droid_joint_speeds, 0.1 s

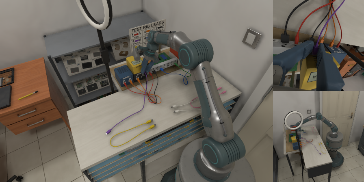R joints 5 39 74 21 67 -13, 695 22 110, 6 33 -94, 0 95 33, 16. Torso joints 90. Base. Camera -101 427 873, 63 -27 -73, -45 -89 -6

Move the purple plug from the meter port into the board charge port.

[-0.05, -0.15, 0.25, -0.12, -0.09, 0.07, 0.82, 0.000, 0.000, 0.000, 0.00]
